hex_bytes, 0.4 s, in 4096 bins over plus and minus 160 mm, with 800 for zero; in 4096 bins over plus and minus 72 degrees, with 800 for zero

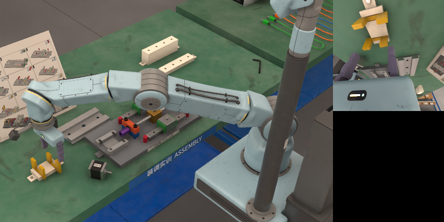R -327 1140 1205, 0 100 0, -72 0 69, 71. Base. Camera 1217, 3 63 77, 100 -4 0

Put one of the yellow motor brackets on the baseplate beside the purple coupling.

80F7F793C800800800039800800800
